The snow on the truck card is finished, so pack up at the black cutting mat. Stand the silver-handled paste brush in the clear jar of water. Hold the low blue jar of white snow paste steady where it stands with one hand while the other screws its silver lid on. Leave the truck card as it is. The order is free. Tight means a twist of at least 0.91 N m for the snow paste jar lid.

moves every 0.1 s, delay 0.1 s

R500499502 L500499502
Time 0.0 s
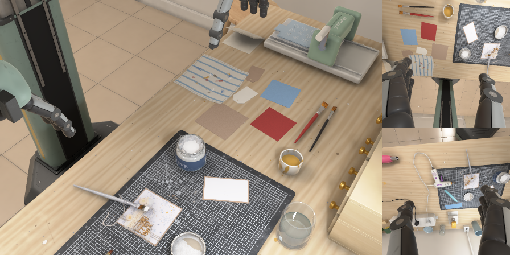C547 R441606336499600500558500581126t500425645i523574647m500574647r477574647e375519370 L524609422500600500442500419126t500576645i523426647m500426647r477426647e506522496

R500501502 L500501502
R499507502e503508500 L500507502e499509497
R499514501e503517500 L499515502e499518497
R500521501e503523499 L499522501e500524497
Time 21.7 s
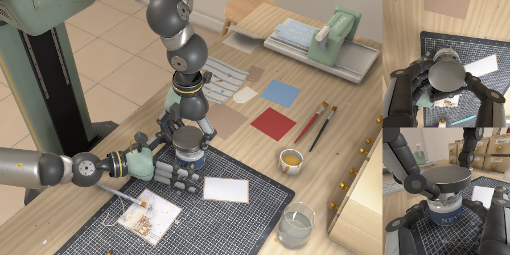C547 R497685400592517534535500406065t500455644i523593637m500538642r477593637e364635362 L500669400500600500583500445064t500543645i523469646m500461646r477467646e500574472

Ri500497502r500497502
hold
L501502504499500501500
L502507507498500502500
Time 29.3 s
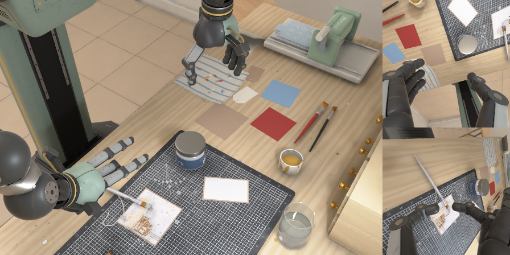C547 R457671367526578557565442550021t500479629i523602629m500518631r477598633e369592354 L514637420499600504413501450084t500552645i523450647m500450646r477450647e503550492

R491501507474482501500t500502500i500501500m500500499r500504496 L507492512
R491501509475483503500t500502499i500500501m500498499 L506492512e501492507
R491503512475484506500t500501501i500501499m500503502r500503497 L506493512e499490507
R492506514476487508500 L506493511
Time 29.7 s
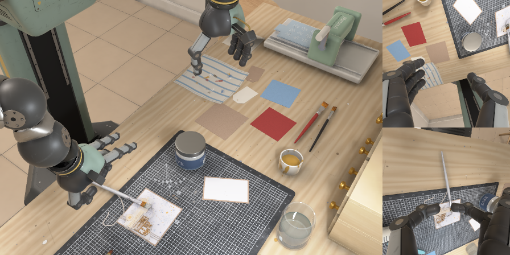C547 R452672369513595529547468582017t500480628i523602630m500515629r477601630e370585354 L517634425499600504413501450084t500552645i523450647m500450646r477450647e504547496

R494509514478489508500 L506495510
R496513512485492507500 L504495507
R496516509491495505500 L502496505
R497511506 L501497503
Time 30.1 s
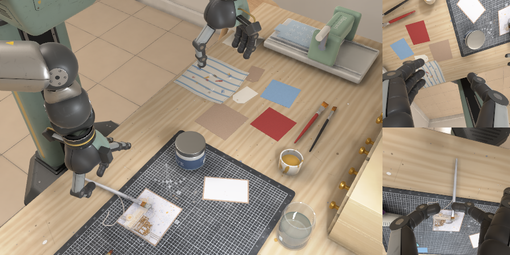C547 R450677373501600502535498594019t500480629i523603629m500517631r477603629e381580355 L519632428499600504413501450084t500552645i523450647m500450646r477450647e504545499

R498503503499500500500
hold
hold
hold
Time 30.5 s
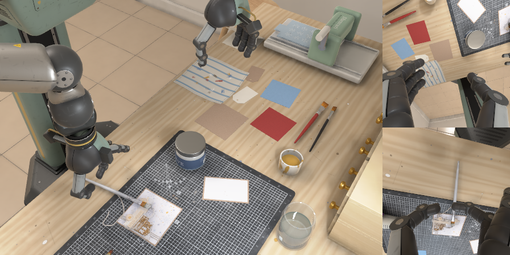C547 R449679374500600500535500594019t500480629i523603629m500517631r477603629e383581355 L519632429499600504413501450084t500552645i523450647m500450646r477450647e504544500

hold
R504503508500505500500
R507507514500509500500
R506513514500508500500
R505517510500504500500
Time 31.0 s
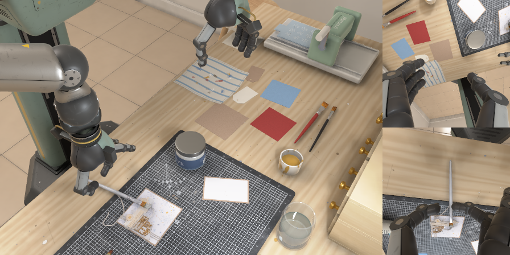C547 R451682377500600500542500591019t500480629i523603629m500517631r477603629e386582355 L519632428499600504413501450084t500552645i523450647m500450646r477450647e504544500

R503521507e513508500
R502521504
R501519503
R500515502
